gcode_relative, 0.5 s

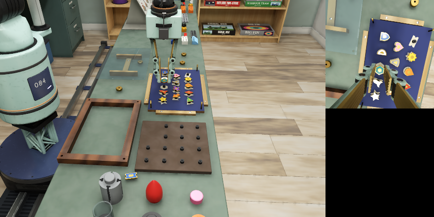R 702 97 62, 1 -1 -100, 92 38 0, 25. Base. Camera 1082 -745 589, -33 73 -60, 91 42 0

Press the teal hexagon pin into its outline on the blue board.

G91 G1 X0.5 Y-0.2 Z-17.6 A0.1 B0.2 C0.0 S0.4
